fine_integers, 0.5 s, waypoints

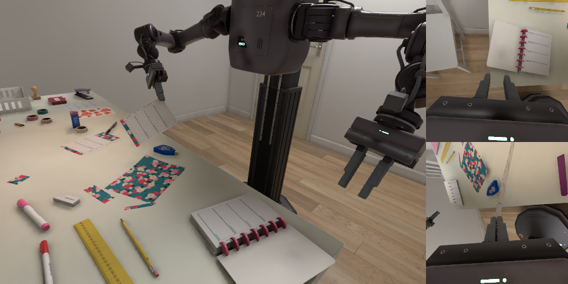R 421 -170 151, 14 66 -74, -15 -72 -68, 1. L 439 538 150, 49 -10 -87, -12 -99 4, 27. Camera 897 636 403, -62 -66 -42, -74 67 5
42086,-17036,15059,-23900,2481,-970,141,43930,53806,14962,29624,-1557,7860,2730

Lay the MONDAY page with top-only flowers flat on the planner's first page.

50142,-9882,24575,-26061,2626,-706,17,43975,53890,14901,29612,-1552,7853,2730
